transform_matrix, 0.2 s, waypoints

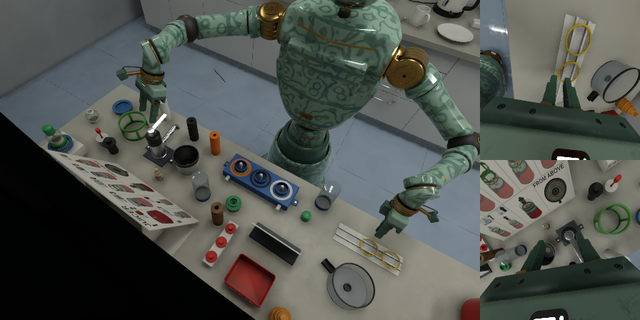R 590 -413 248, 37 -10 -92, -32 -95 -3, 60. L 460 410 64, 32 -2 -95, 95 -3 32, 14. Base. Camera 965 167 898, -49 -28 -82, -54 84 3
right matrix: 0.870 -0.323 0.373 0.590 -0.309 -0.946 -0.101 -0.413 0.386 -0.028 -0.922 0.248; gripper: 0.060
left matrix: 0.033 0.946 0.323 0.460 0.999 -0.028 -0.020 0.410 -0.010 0.324 -0.946 0.064; gripper: 0.014
base: 0.000 0.000 0.000

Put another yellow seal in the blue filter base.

right matrix: 0.870 -0.324 0.373 0.591 -0.309 -0.946 -0.101 -0.413 0.385 -0.027 -0.922 0.248
left matrix: 0.020 0.946 0.324 0.465 1.000 -0.016 -0.017 0.409 -0.011 0.324 -0.946 0.046
